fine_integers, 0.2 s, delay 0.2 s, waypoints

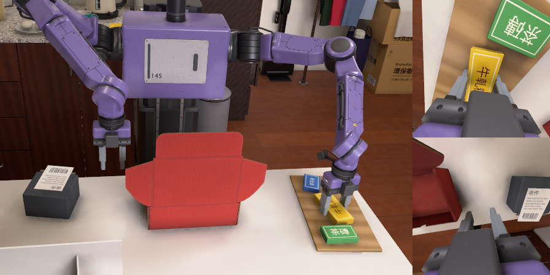R 443 -188 144, 0 -1 -100, 4 -100 1, 40. L 506 446 20, -1 0 -100, 20 -98 0, 56. Base. Camera 1526 -122 873, -85 15 -51, 13 99 7
44323,-18807,14404,31333,687,15,3969,50620,44562,2037,31261,3097,-87,5582,0,0,0

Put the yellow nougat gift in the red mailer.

44324,-18820,14382,31338,687,15,3969,50659,44544,5087,31268,3010,-39,5216,0,0,0
